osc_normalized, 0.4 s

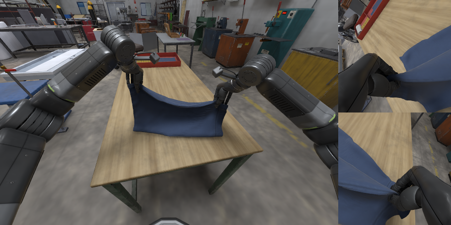R 588 -229 945, -6 13 -99, 99 -8 -7, 0, tips 15 39 124, 22 51 126, 4 49 125, -13 47 122, -28 49 109. L 627 138 1002, -5 12 -99, -99 8 6, 0, tips 15 -44 123, 22 -53 126, 3 -49 126, -12 -47 121, -28 -49 109. Base. Camera 165 -2 1272, 75 -1 -67, -1 -100 0

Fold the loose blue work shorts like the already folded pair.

[0.202, -0.006, -0.157, -0.004, 0.210, -0.085, 1.00, 0.000, 0.000, 0.000, 0.000, 0.000, 0.000, 0.000, 0.000, 0.000, 0.000, 0.000, 0.000, 0.000, 0.000, 0.000, 0.374, -0.022, -0.220, -0.012, 0.161, -0.085, 1.00, 0.000, 0.000, 0.000, 0.000, 0.000, 0.000, 0.000, 0.000, 0.000, 0.000, 0.000, 0.000, 0.000, 0.000, 0.000, 0.000, 0.000, 0.000]
